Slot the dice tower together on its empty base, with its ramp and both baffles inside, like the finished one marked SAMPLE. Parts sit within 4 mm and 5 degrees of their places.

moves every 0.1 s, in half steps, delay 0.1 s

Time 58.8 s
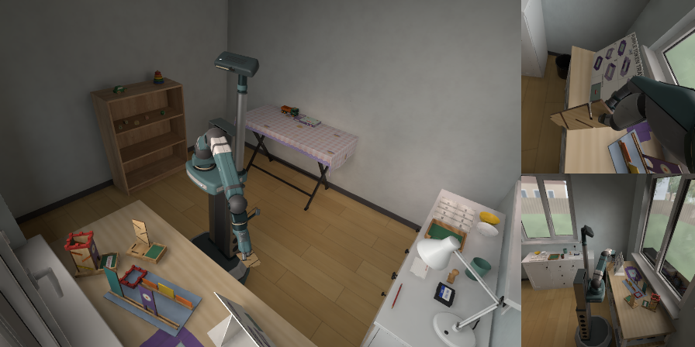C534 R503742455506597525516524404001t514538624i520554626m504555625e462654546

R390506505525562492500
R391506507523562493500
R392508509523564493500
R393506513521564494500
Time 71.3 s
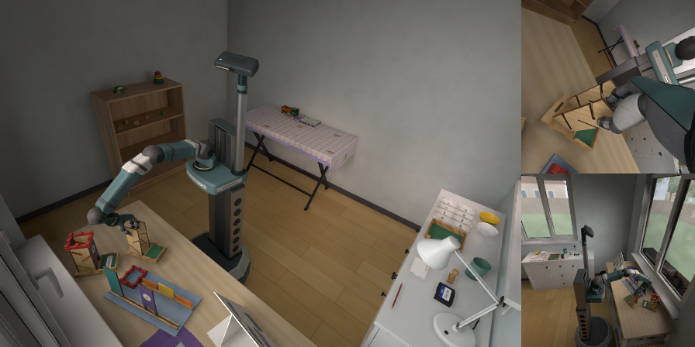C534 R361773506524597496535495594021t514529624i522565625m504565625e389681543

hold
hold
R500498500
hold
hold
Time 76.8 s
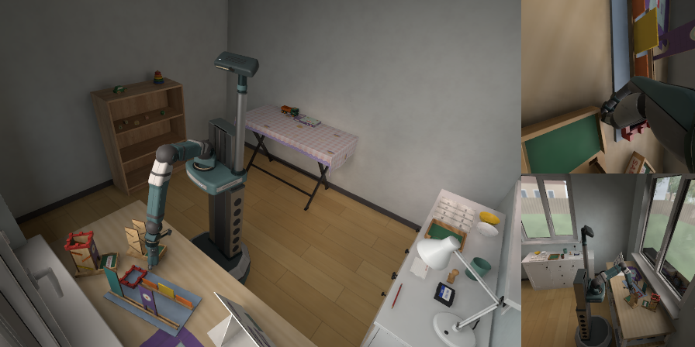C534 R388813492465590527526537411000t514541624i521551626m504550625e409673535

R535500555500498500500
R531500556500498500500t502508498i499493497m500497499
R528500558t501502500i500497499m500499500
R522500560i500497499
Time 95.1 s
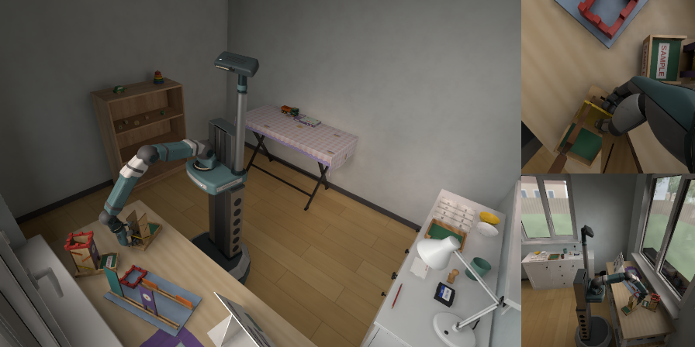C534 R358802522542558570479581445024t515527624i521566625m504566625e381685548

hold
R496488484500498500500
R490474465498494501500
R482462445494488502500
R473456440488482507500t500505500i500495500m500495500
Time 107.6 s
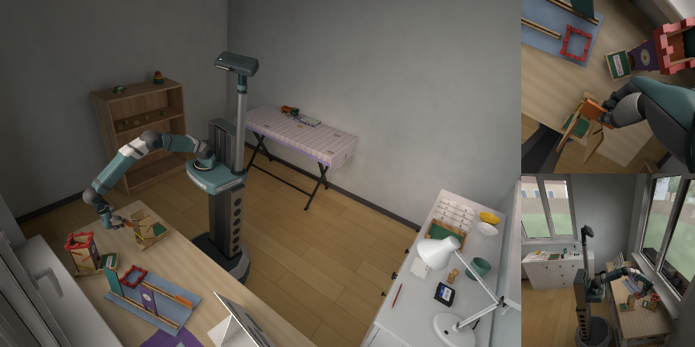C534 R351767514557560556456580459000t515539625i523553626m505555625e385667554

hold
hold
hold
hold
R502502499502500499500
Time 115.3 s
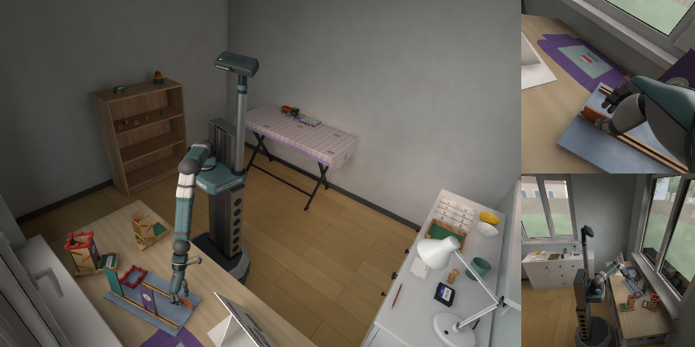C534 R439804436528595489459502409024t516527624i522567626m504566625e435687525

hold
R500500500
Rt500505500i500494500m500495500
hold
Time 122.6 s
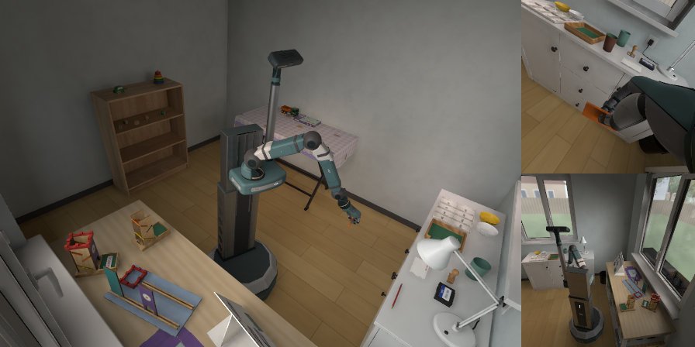C534 R669785567515595526584502445000t514538624i520553625m504554625e586663576

B537503546
R499498498 B529502537
B522502527
B514501516
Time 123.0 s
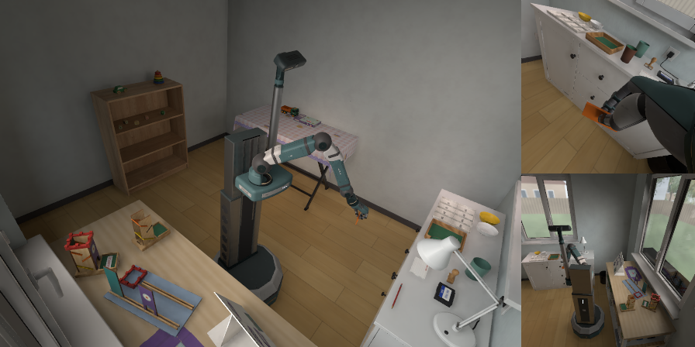C534 R679785575512595528589502455000t514538624i520553625m504554625e594663575

R499500498 B507501507
B502501499
B501501492
B502501483
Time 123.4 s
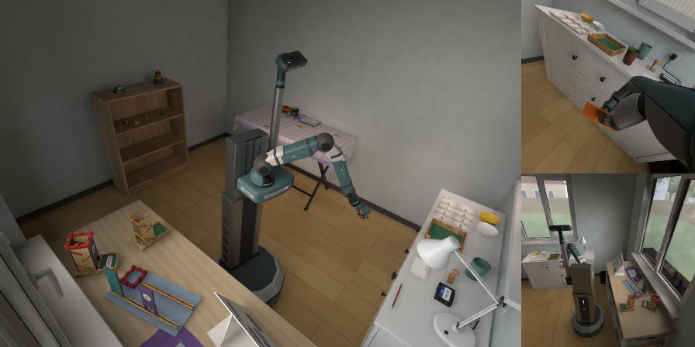C534 R681785574512595528589501455000t514538624i520553625m504554625e597663573

R499500498 B504501474
R499500496 B506501465
B508501457
B509501448
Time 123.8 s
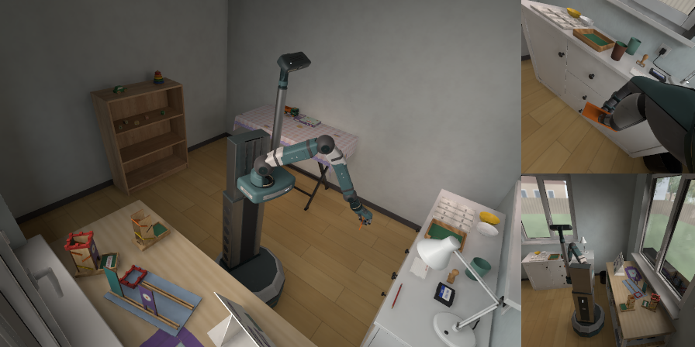C534 R680785557515595526585501447000t514538624i520553625m504554625e597663564

B510501441
R499500498 B511501434
B512500428
R499500498502502499500 B513500421
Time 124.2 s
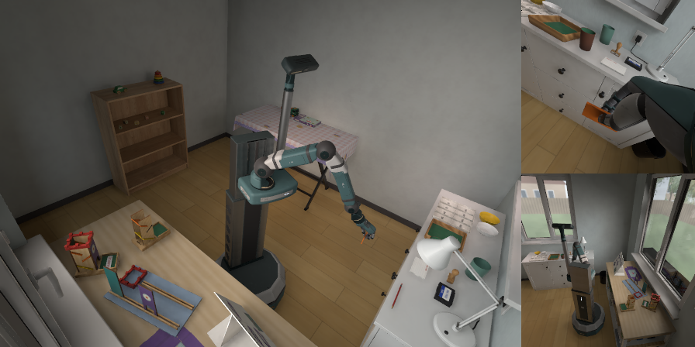C534 R674785526519595523575501433000t514538624i520553625m504554625e593663546

B514500417
R499498498500500500500 B515500413
B515500409
B515500406
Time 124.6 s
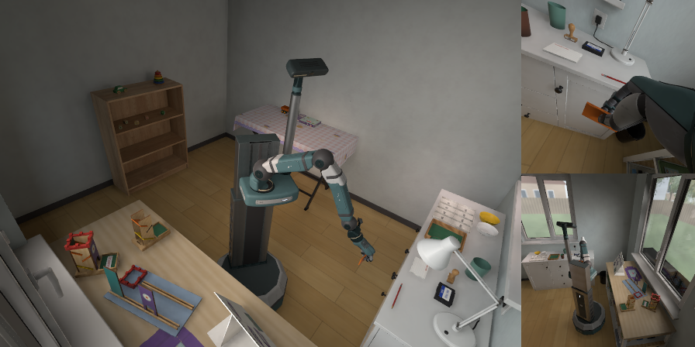C534 R659785486524595519557502418000t514538624i520553625m504554625e584663525

B516500406
R498500501 B516500406
B516500405
B516499405
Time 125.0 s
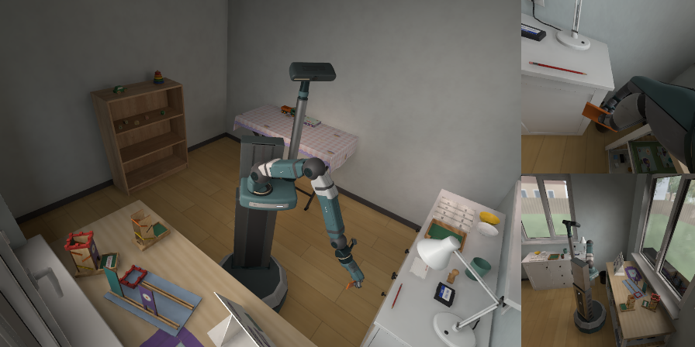C534 R632785449528595512535502406000t514538624i520553625m504554625e570663504

B516500408
B515500412
B514500416
B513500420
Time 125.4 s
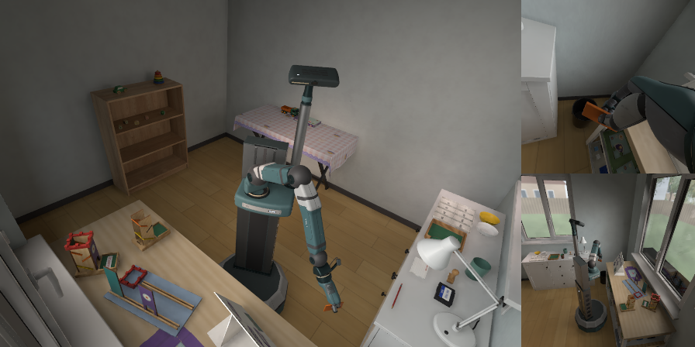C534 R599785420530595505512502401000t514538624i520553625m504554625e551663489

B512500426
B512500433
B511500441
R500500500 B509500448
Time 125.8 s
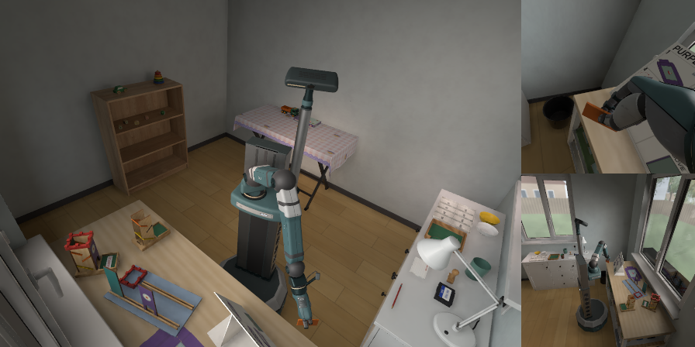C534 R569785404531595500494502400000t514538624i520553625m504554625e535663481

B508500456
R503498501 B507500465
B505500474
B503501483
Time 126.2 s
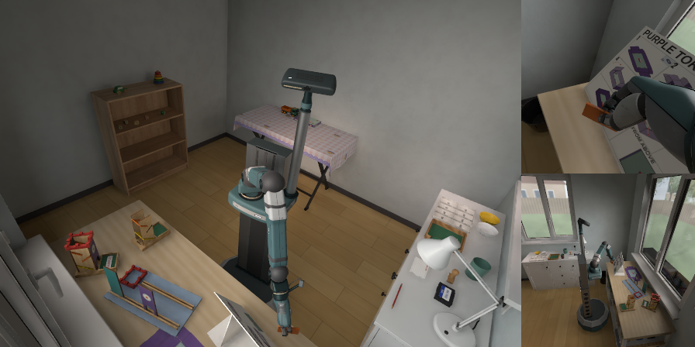C534 R551785398530595497483502401000t514538624i520553625m504554625e525663477

R501498504
hold
R500500500
hold
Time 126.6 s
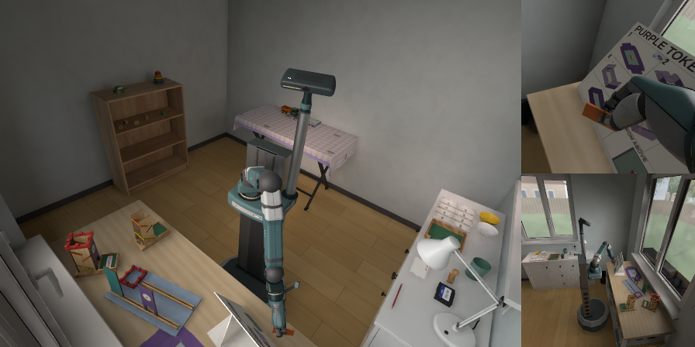C534 R549785397530595496482502402000t514538624i520553625m504554625e524663477

hold
R500500500
hold
hold
hold
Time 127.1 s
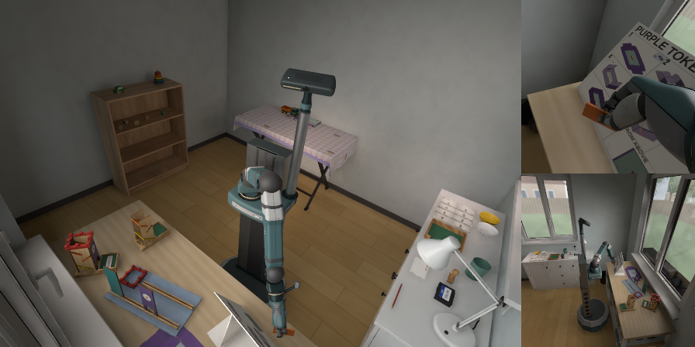C534 R549785397530595496483502402000t514538624i520553625m504554625e524663477

R482488509504506499500 B500500500
R461476522507514495500
R433458538510522494500
R412448550514530492500
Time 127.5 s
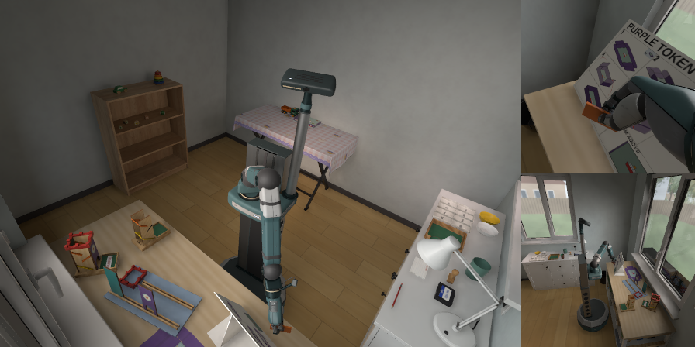C534 R542781401533594497474506404000t514538624i520553625m504554625e520657480

R397444559517536489500
R390446564517542489500
R385450568517544489500
R384454571517546489500
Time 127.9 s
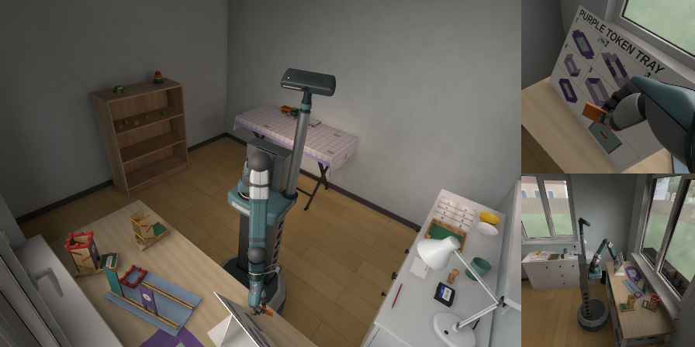C534 R521770414540592497450520416000t514538624i520553625m504554625e510644491

R384460575516548487500
R383464579514550488500
R384470586514550488500
R385476589513552488500
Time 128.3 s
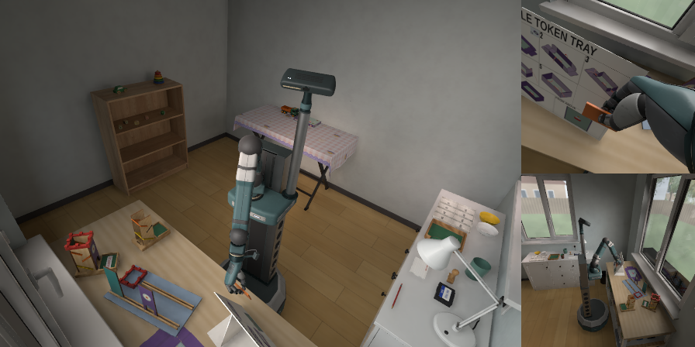C534 R498762430547588491427533440000t514538624i520553625m504554625e501635503

R386482591512556487500
R387486595510560487500
R391490600509562485500
R394496605507564486500
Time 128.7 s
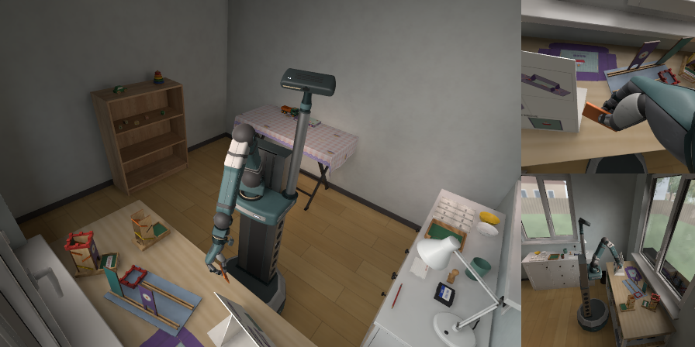C534 R477759448549584477413544477000t514538624i520553625m504554625e495629515

R397502608507566486500
R400506611506566487500
R405510612504568488500
R410514609502568488500
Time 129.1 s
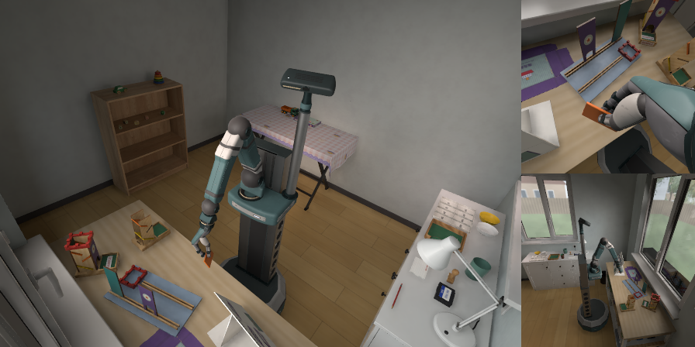C534 R458759468541581458417552519000t514538624i520553625m504554625e489627524

R414518608500570489500
R418520606498570490500
R420522606497570493500
R420524606497570493500
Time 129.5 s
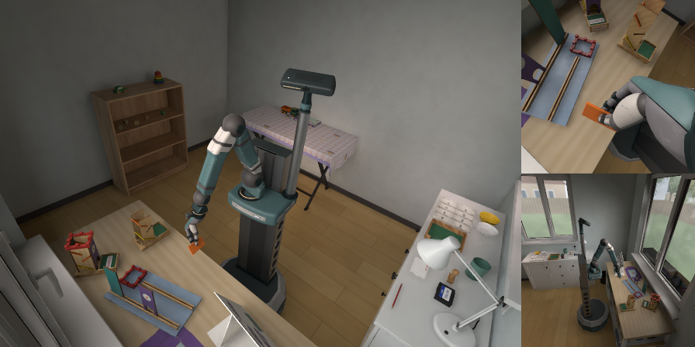C534 R441763488522578441440558555000t514538624i520553625m504554625e482628529

R422526605495570493500
R419528604494570496500
R419528604493570499500
R415526605493570499500
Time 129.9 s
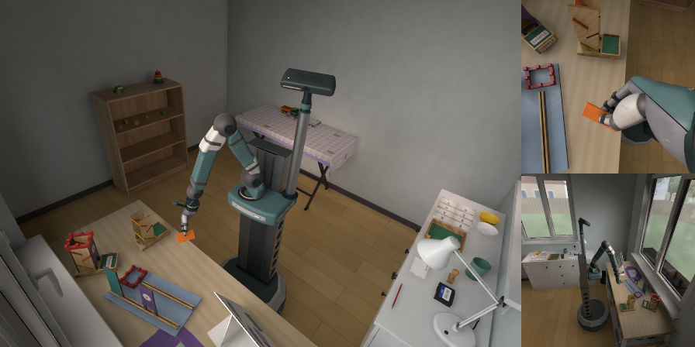C534 R424768507493575434475563574000t514538624i520553625m504554625e472631534

R411524605491570499500
R409522606492568501500
R406520605491566504500
R404516605491564504500
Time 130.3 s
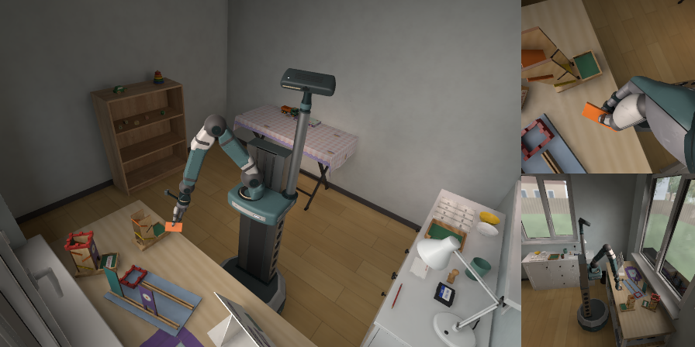C534 R405773527463571440511567573000t514538624i520553625m504554625e461636541

R404512604491560506500
R406510598492556507500
R416510579492546507500
R429512554493534505500
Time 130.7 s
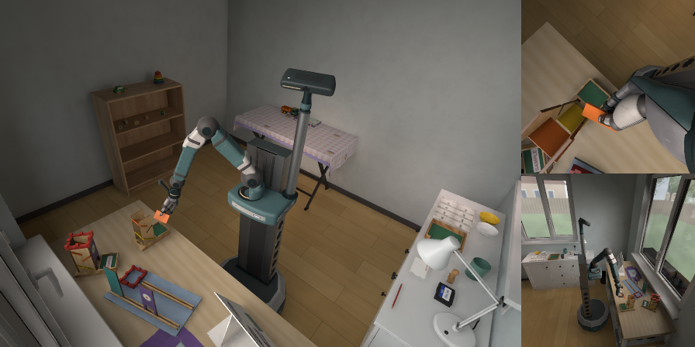C534 R386775545440566455534572560000t514538624i520553625m504554625e452642549

R449516523
R469520497498506501500
R485514491
hold
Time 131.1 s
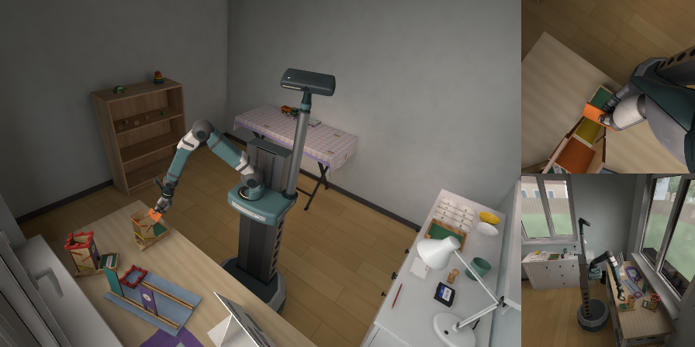C534 R378778547436565459538574556000t514538624i520553625m504554625e448647550

hold
hold
R499498498499506503500
R499498498497512503500
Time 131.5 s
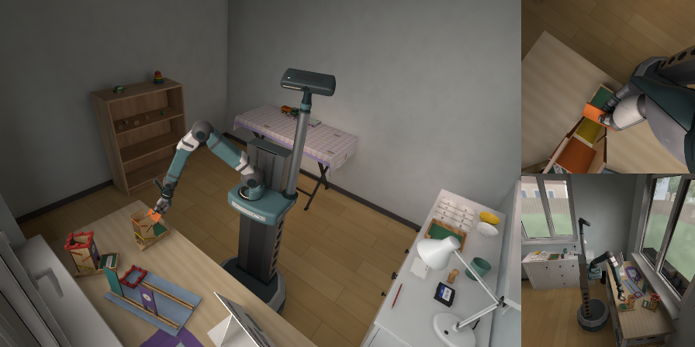C534 R378778547435564459538574555000t514538624i520553625m504554625e447647549

R499498498495514504500
R499498496496514506500
R499498496496514506500
R499498498495512504500
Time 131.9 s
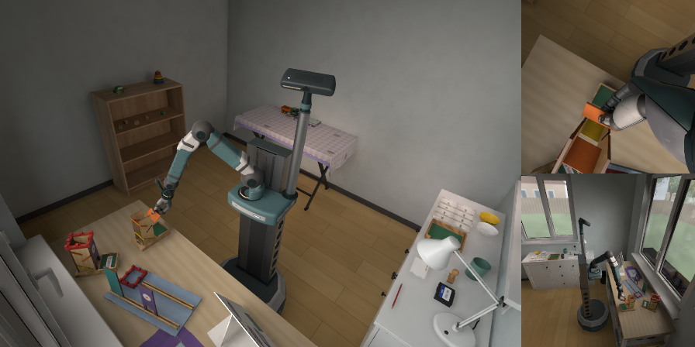C534 R377777547429560464541578548000t514538624i520553625m504554625e448647549

R500498500497508503500
hold
hold
R499502498499502498500
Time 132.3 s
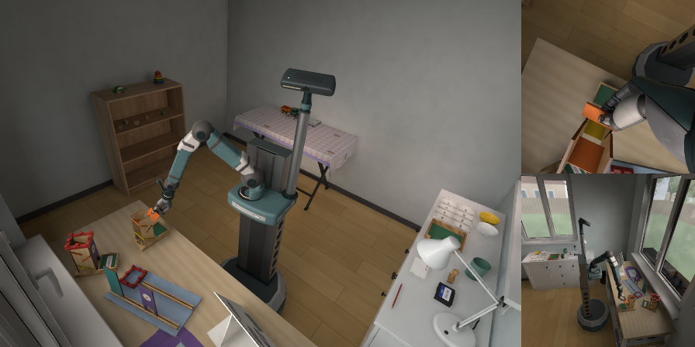C534 R377777547427558466541579546000t514538624i520553625m504554625e448647548

R497504497499504498500i500489496m500496498
R495508493
R492510490
R490510487500500500500
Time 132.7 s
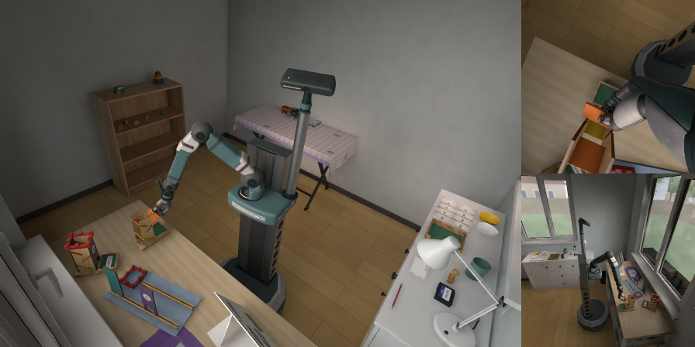C534 R376779545426559466543579544000t515538624i521552626m504554625e446648548

R490510487499500498500
R490510487
R491510489500498500500
R495506493
